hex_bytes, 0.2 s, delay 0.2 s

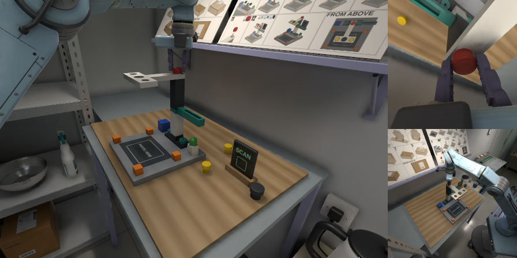R -32 96 618, 0 100 0, -99 0 13, 29. Camera 392, 2 44 90, 100 -5 0

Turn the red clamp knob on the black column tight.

7AE8138017FF7FD2EA829
